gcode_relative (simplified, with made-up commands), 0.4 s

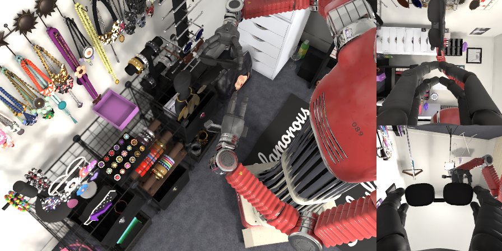R 362 -351 1149, 41 91 0, -91 41 0, 126, tips 18 -76 145, 18 76 145, -18 76 145, -18 -76 145. L 323 -180 1157, -41 -91 0, 0 0 100, 0, tips 18 6 146, 18 -7 146, -18 -6 146, -18 7 146. Camera 511 324 2089, 0 -42 -91, -99 13 -6

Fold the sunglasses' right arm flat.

T1 G91 G1 X-8.9 Y11.5 Z-0.3 A0.0 B0.0 C0.0 S121.2
T2 G91 G1 X11.2 Y-23.0 Z-2.1
